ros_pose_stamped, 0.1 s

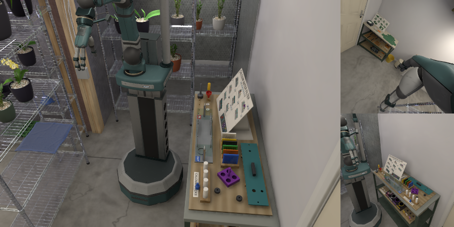R 548 25 691, 0 1 -100, 100 1 0, 96, tips 15 -12 123, 21 106 124, 4 106 125. Base. Camera 1443 639 1236, -74 -22 -63, -27 96 -3
pose: {position: {x: 0.5480, y: 0.0246, z: 0.6907}, orientation: {x: -0.705, y: -0.709, z: -0.003, w: 0.002}}
gripper: {position: 0.0960}
thumb: {thumb_x: 0.0150, thumb_y: -0.0120, thumb_z: 0.1231}
index: {index_x: 0.0212, index_y: 0.1056, index_z: 0.1243}
middle: {middle_x: 0.0040, middle_y: 0.1063, middle_z: 0.1253}
base: {forward: 0.0000, left: 0.0000, turn_left: 0.000}

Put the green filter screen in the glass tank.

pose: {position: {x: 0.5493, y: 0.0241, z: 0.6902}, orientation: {x: -0.705, y: -0.709, z: -0.003, w: 0.002}}
base: {forward: -0.0488, left: -0.0016, turn_left: 0.067}
